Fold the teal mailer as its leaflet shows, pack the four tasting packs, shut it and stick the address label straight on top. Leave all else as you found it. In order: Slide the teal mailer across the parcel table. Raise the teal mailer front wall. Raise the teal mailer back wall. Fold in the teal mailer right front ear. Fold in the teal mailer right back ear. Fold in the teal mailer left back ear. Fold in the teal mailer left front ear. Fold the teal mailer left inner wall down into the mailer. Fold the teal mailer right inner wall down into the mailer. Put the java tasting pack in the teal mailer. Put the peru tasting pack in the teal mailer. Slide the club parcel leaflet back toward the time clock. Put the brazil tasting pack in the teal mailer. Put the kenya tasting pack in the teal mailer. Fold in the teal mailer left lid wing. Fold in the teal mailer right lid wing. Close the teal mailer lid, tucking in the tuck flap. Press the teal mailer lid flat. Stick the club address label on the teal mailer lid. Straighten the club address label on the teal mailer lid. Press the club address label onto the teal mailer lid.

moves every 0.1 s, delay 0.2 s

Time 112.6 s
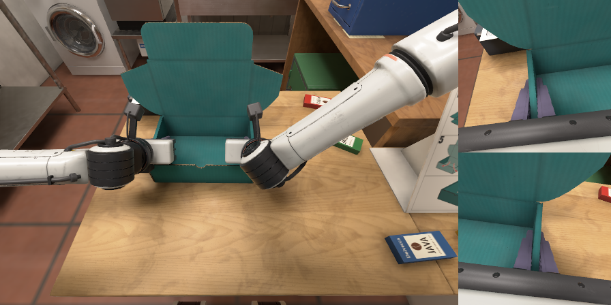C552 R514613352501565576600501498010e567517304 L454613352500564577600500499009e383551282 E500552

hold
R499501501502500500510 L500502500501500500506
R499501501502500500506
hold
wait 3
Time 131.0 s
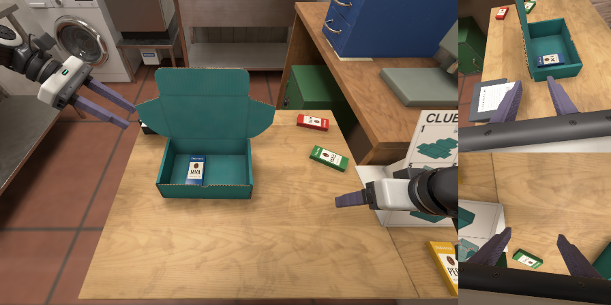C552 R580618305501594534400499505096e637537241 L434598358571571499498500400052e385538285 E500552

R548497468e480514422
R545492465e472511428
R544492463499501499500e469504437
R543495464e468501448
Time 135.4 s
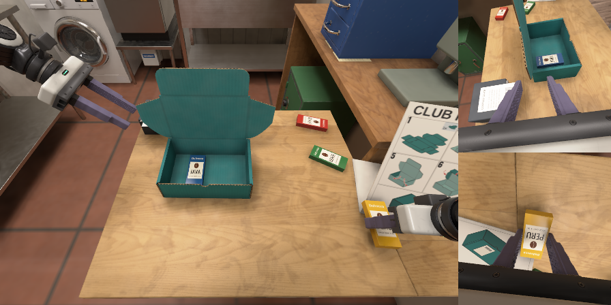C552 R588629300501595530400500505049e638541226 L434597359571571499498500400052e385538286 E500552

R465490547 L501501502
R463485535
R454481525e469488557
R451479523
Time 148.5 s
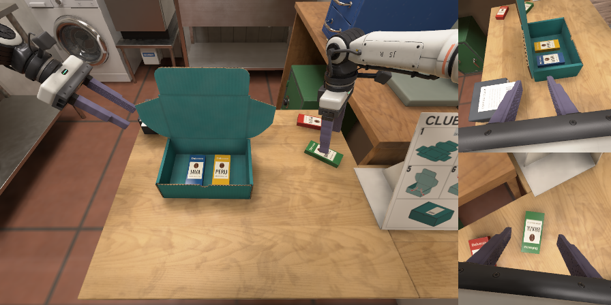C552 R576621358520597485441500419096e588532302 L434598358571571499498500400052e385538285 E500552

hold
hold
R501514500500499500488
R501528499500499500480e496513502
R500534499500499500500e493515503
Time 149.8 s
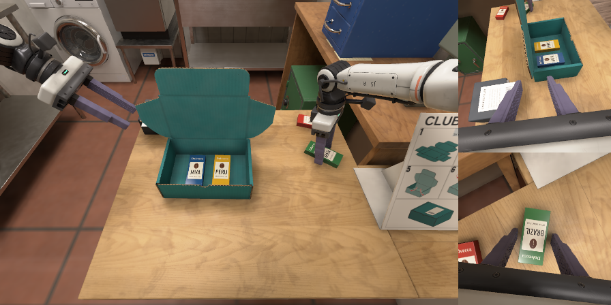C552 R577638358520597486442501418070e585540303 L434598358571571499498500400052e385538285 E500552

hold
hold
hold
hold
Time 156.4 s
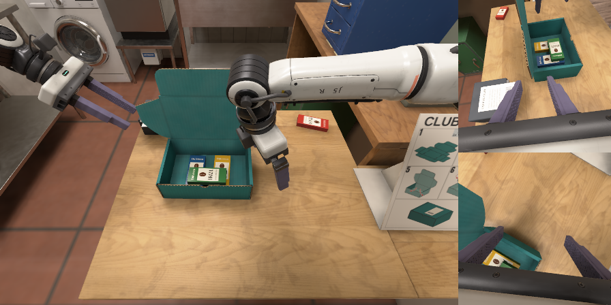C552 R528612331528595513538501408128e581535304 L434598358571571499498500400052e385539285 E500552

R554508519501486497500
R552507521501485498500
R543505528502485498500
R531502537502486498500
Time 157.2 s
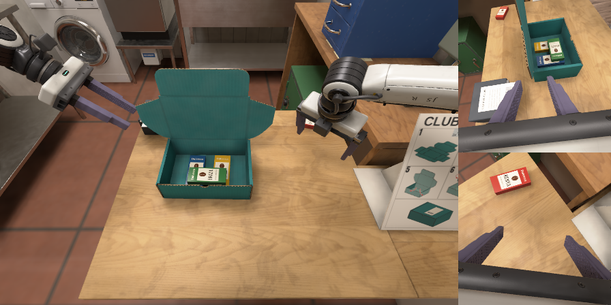C552 R567617356525593528574501433128e607535291 L434598358571571499498500400052e385539285 E500552

R504497557503485499500
R507502554503485499500
R517512545503485499500
R523521534503486499500
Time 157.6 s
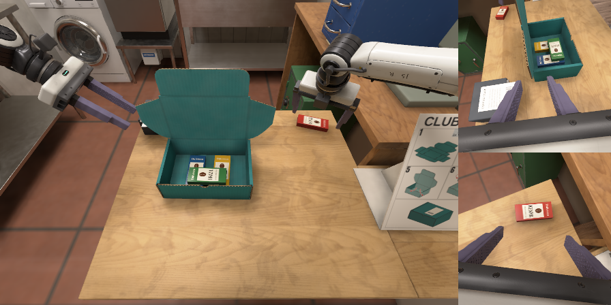C552 R569615381520591535587500451128e598537297 L434598358571571499498500400052e385539285 E500552

R517516519503492500500
hold
hold
R499500500
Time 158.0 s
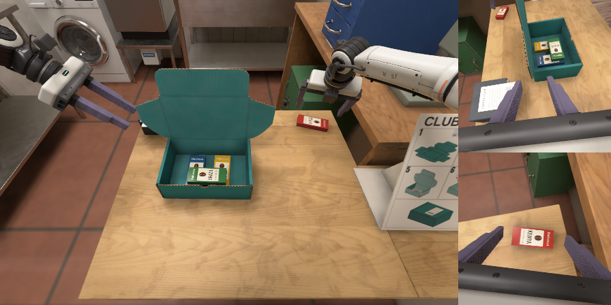C552 R577622396514590541595500468128e593543299 L434598358570571499498500400052e384539285 E500552

R500502500
R499510500500499500500
R499517500500498500500
R499521500500498500500
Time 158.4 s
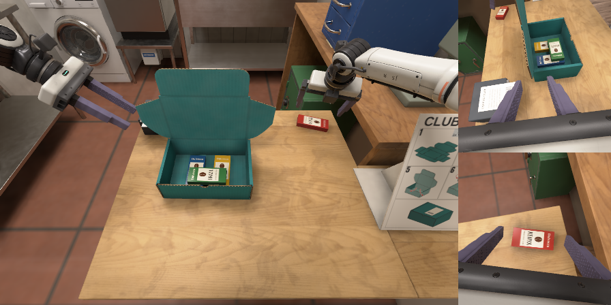C552 R577622396514590542595501468128e593543299 L434598358571571499498500400052e385539285 E500552

R499522500500498500500
R499521499
R500520499
R500516500
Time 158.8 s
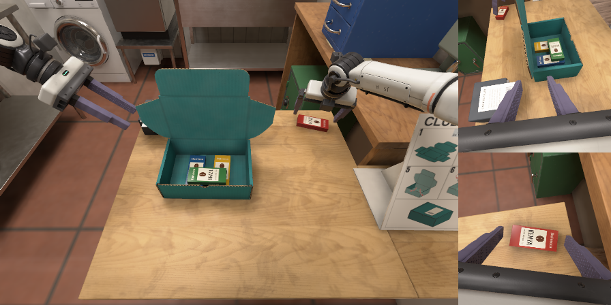C552 R577630396512590542596501471128e592548300 L434598358571571499498500400052e385539285 E500552

R500511500
R500505500
hold
hold
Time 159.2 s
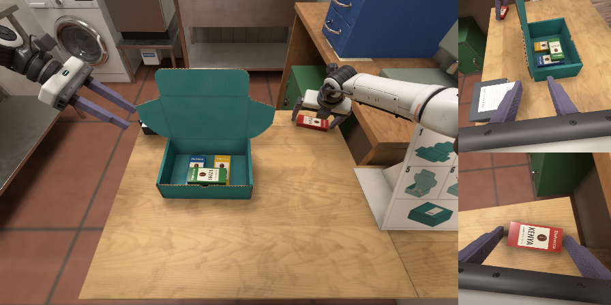C552 R577637396512590542596501471128e590552300 L434598358571571499498500400052e385539285 E500552

R500500500500500500474
hold
hold
hold
hold
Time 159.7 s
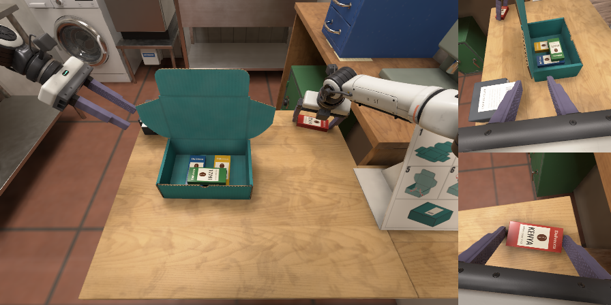C552 R577638396512590542596500471111e590552300 L434598358571571499498500400052e385539285 E500552

hold
R500500500500500500493
R500500500500500500504
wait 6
R498480495
R496462488500499500500
R492466472500498500500
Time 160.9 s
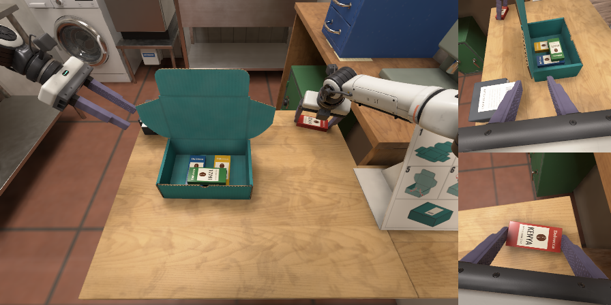C552 R577637395512590542596500471108e590552300 L434598358571571499498500400052e385539285 E500552

R488481457499497500500
R485490448499497500500e534483478
R484492445499497500500e529485479
R483493445499497500500
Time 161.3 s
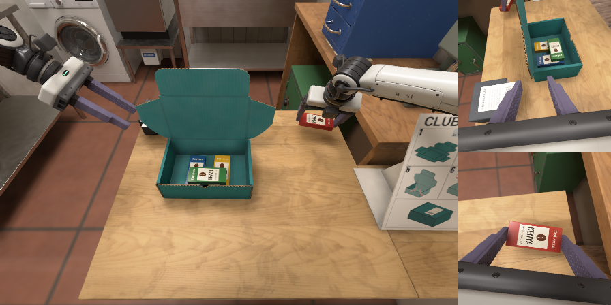C552 R572624382511589543597500474108e603542294 L434598358571571499498500400052e385539285 E500552

R481493447499497500500
R472492454499496500500
R463491461499496500500
R455490468499497500500
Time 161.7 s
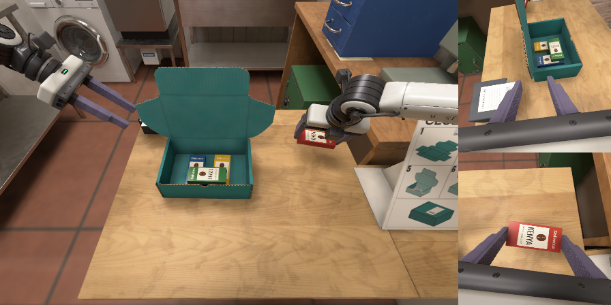C552 R564620359509589544598500479108e614537285 L434597358571571499498500400052e384539285 E500552

R450490472499497500500
R449491475499497500500
R449491479500496501500
R447493489500496501500e462495524
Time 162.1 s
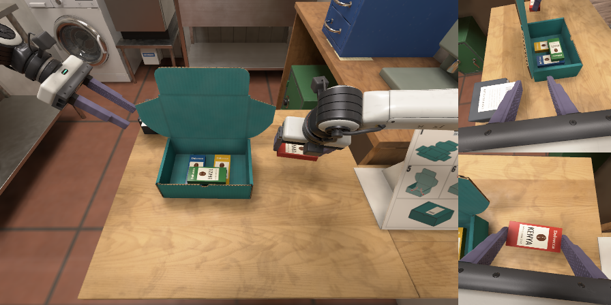C552 R544616345507590544599500484108e609536290 L434598358571571499498500400052e385539285 E500552

R445496500499497500500e455497525
R443496508500497500500 Le500499500
R443496510500496500500
R443496511500496501500
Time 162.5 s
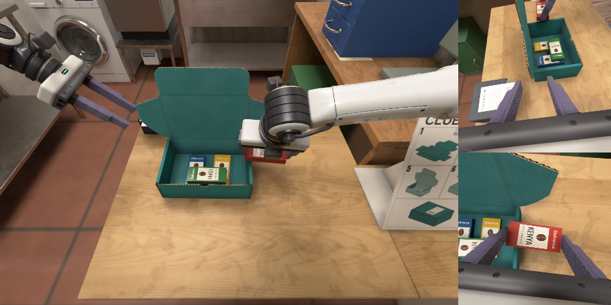C552 R521613342505590543599500489108e592534300 L434597358570571499498500400052e385538285 E500552

R443498511501496501500
R443498511501496501500
R448497510501496501500
R468498507
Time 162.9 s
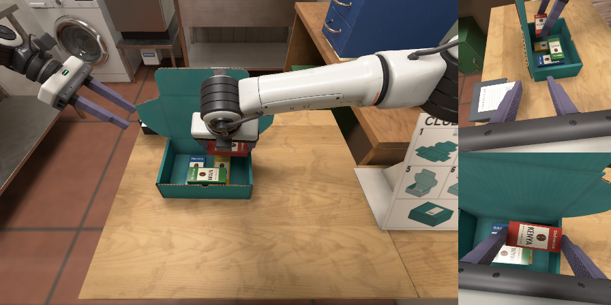C552 R495612346503590544600500494108e569536307 L434598358571571499498500400052e385538285 E500552

R490499503
hold
hold
hold
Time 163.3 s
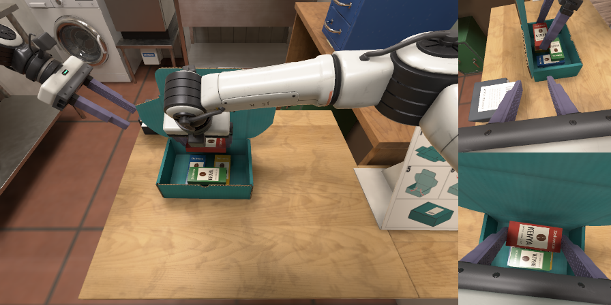C552 R484612348501590544600500497108e556537307 L434598358571571499498500400052e385538285 E500552

hold
R500517500
R500534500
R499541500500499500500
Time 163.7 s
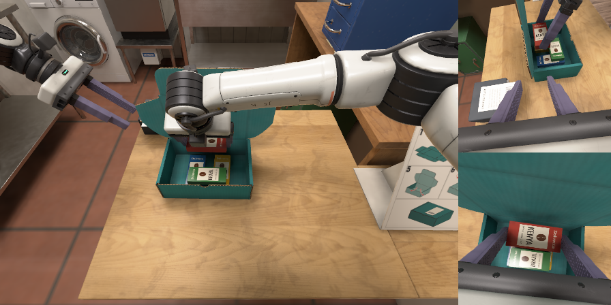C552 R484612349501590544600501497108e556537307 L434598358571571499498500400052e385538285 E500552

R499538500
R500527500
R500515500500500500518
R500506500
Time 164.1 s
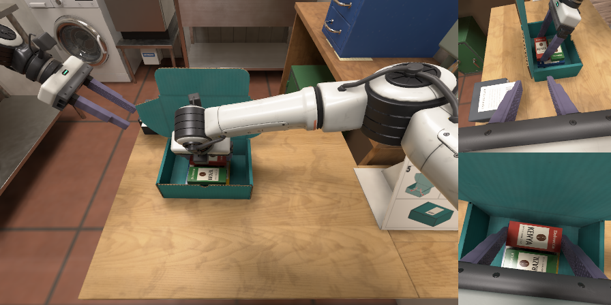C552 R484629348501590544600500498108e554545307 L434598358571571499498500400052e385538285 E500552

hold
R500500500
hold
hold
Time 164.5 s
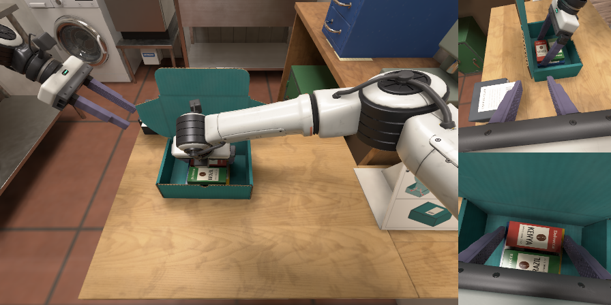C552 R484632349501590544600500498126e553547306 L434598358571571499498500400052e385538285 E500552

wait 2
R500478489
R501456479500500500460
R504453477498503501460
R510462479495507501460
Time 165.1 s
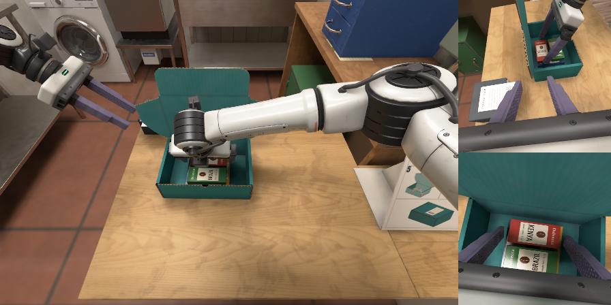C552 R484625345501590544600501498126e554545307 L434598358571571499498500400052e385538285 E500552

R520475483489514502500
R529486486483520504500
R534491489481523505460
R535493489481524505466
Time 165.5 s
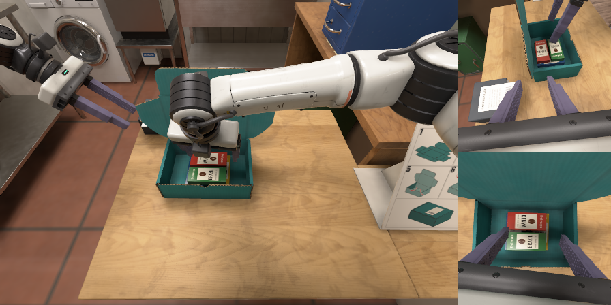C552 R490611337504594533598502482096e561536307 L434598358571571499498500400052e385539285 E500552

R533493489482524507500
R532493490483524509500
R531492490484524511500
R530492492485523512500
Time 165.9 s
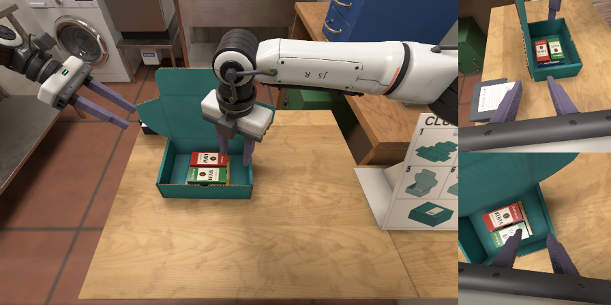C552 R505608332500600505585502448052e574538306 L434598358571571499498500400052e385539285 E500552

R529492496486523513500
R527491501487524514500
R524491509488524515500
R522492517490523516500
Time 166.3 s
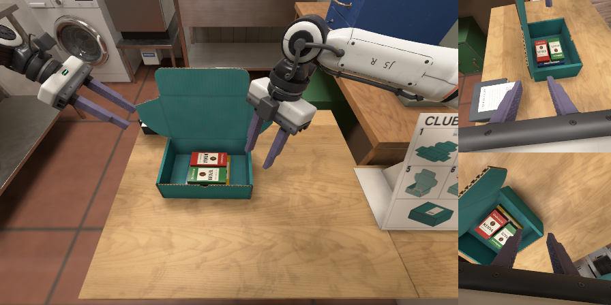C552 R518604330479597486560502420052e593542300 L434598358571571499498500400052e385539285 E500552

R521492522493523518500
R521491524495524518500
R521490526496524518500
R520492529497522518500
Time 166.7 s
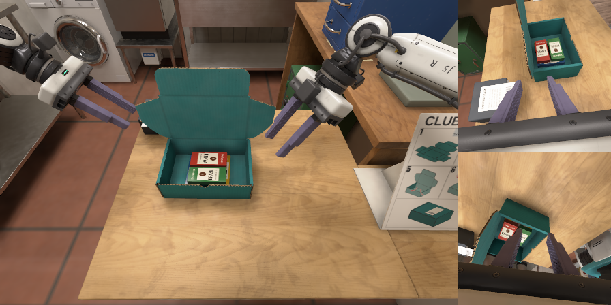C552 R528600337450585487527501404052e608547290 L434598358571571499498500400052e385538285 E500552

R514498536498516513500
R507503544499509507500
R501507548
R499509549
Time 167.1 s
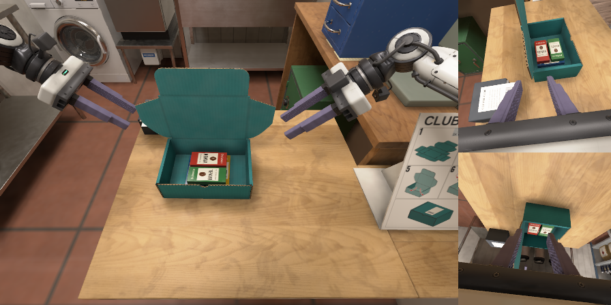C552 R535598352430572500499499400052e615552283 L434598358571571499498500400052e384539285 E500552

R498507534
R498503513
hold
R500500500
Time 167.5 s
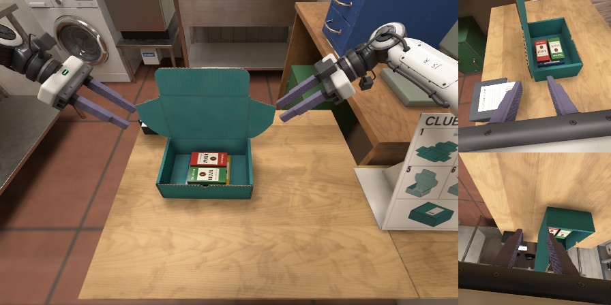C552 R535601368429570501498499400052e600553294 L434598358571571499498500400052e385538285 E500552

hold
L500501500500500499492
R495500501 L513501501
R488500502 L530502502500500500500
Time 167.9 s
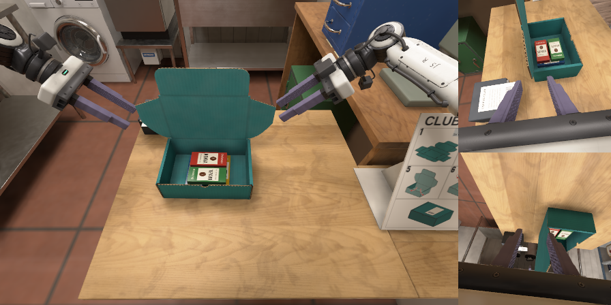C552 R535601369430571501498500400052e600553294 L434598358571571499498500400052e385538285 E500552

R484500504 L540503502
R483500504 L541503503e509497509
R488500502 L542503502500500500486e510496508
L543504500e511499510
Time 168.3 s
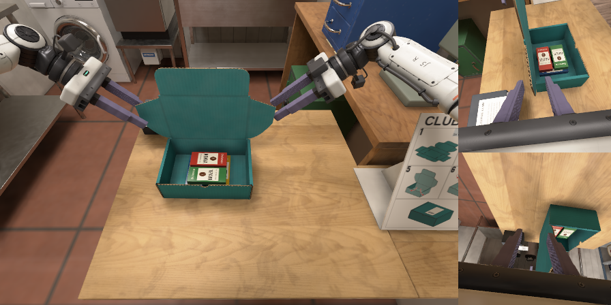C552 R530601370430571501498500400052e597553296 L447599359571571498498500400044e386539287 E500552

R500500500 L531504499
L513502499
hold
L499499500500500499470
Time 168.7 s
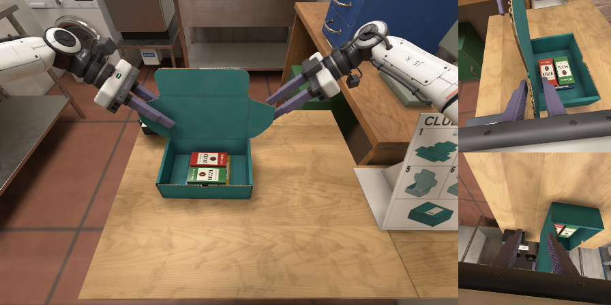C552 R528601370430571501498500400052e595553297 L462601359570571498498500400030e391539290 E500552

hold
L500500500500500500500
L500500500
hold
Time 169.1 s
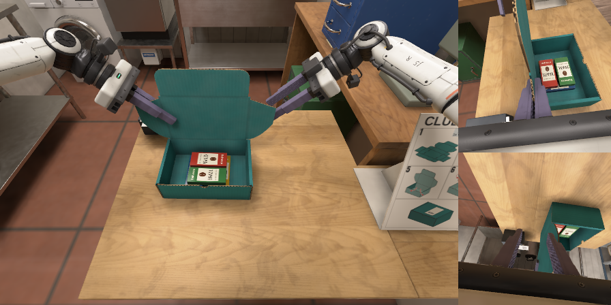C552 R528601370430571501498500400052e596553297 L462601359571570498498500400002e391539290 E500552

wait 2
R499500493
R498500483
R495500478
R491500477
R486500479
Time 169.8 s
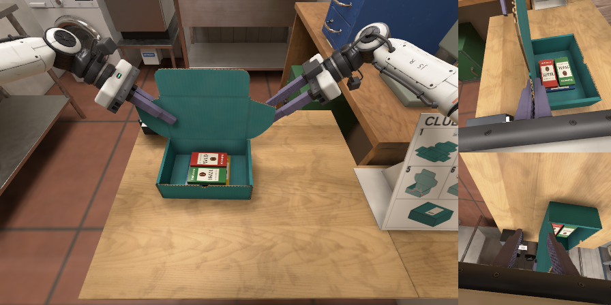C552 R528601367430571502498500400052e599553294 L462600359571570498498500400002e391539290 E500552

R482500482
R479500487
R477500491
R475500495
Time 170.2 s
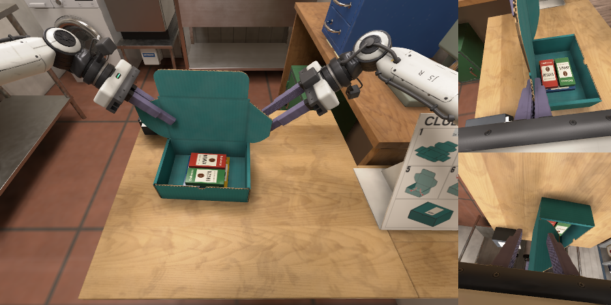C552 R523601358430571502498500400052e605554290 L462601359571570497497499400002e391539291 E500552

R474499499500501501478
R475499505
R476499508500500501460
R483498508500500500460
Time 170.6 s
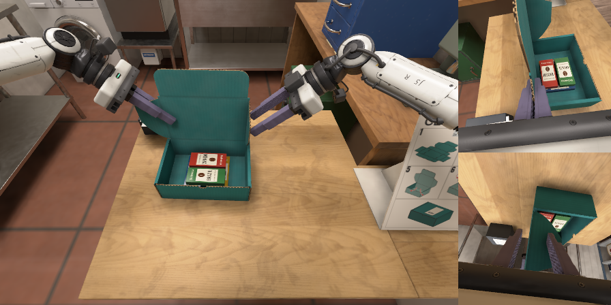C552 R513601355430571502497500400052e603555292 L462601359571570498498499400002e391539291 E500552

R493495505500501500460
R499494503501501501490
R500497502501500501494
R499499502500500500494
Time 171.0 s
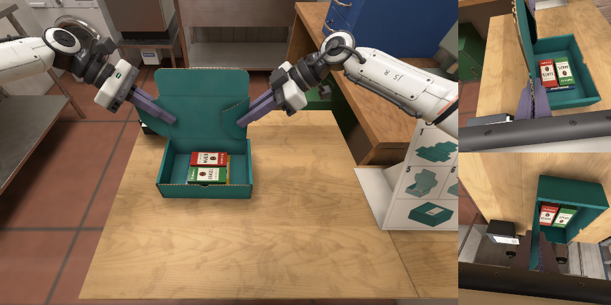C552 R506600358430571501497499400013e597555295 L462600359571570498498500400002e391539290 E500552

R499499502
R500500501500501500487
hold
hold
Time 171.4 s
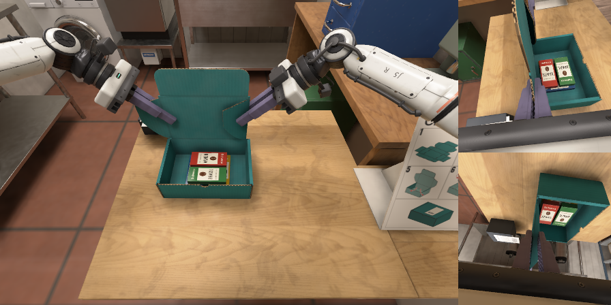C552 R506599358430571501498500400011e597554296 L462600360571570499499500400002e391539290 E500552

hold
R500500501
hold
hold
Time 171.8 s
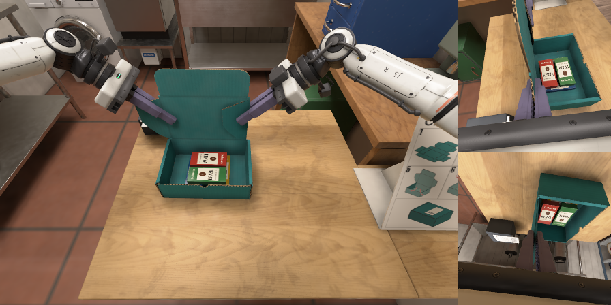C552 R506599358430571500499499400006e596554296 L462600360571570499498500400002e391539290 E500552

L500500499500500500540
L500500499500500500540
L500500500499500500540
L500500500499500500540
L500500499500500500540
L500500499500500500540
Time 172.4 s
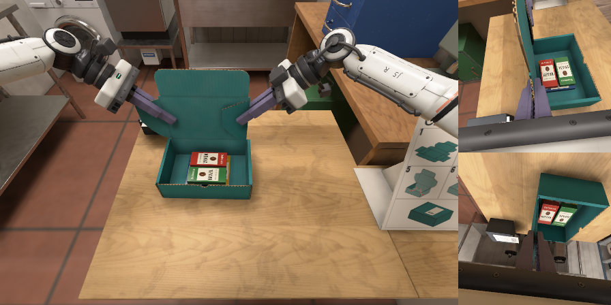C552 R506599358430571500499499400006e596554296 L462601360571570499498500400002e391539290 E500552

L500500501500500500528
L500500501
hold
hold
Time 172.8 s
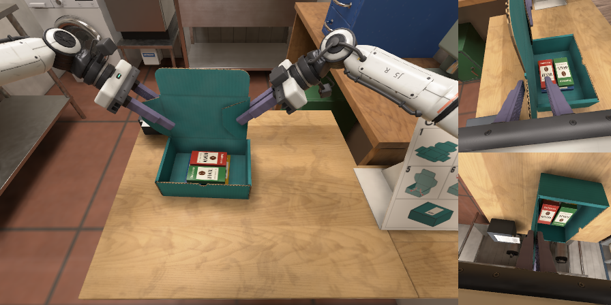C552 R506599358430571502497500400006e597555296 L462601359571570499498500400044e391539290 E500552

L494499500
L477497501
L461496501
L456496501e491497492
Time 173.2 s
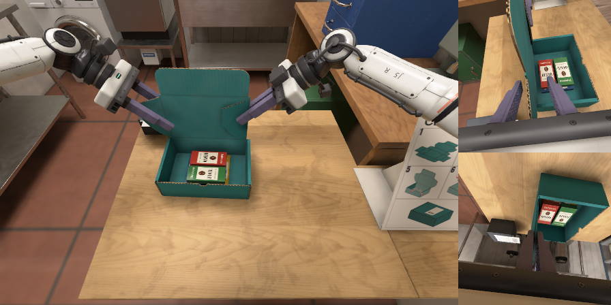C552 R506599358430571502497499400006e597555296 L461600359571570498498500400051e390539290 E500552

Re501496501 L457495501
L459495504
L465497508
L481500514e517509514
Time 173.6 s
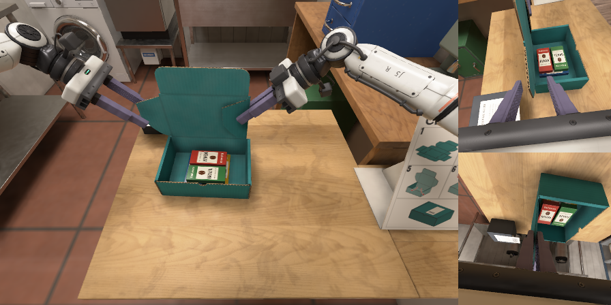C552 R506599358430571502497500400006e597554296 L443598360571570499498500400051e387538287 E500552

L496501520
L501502522
L508501520
L521502514
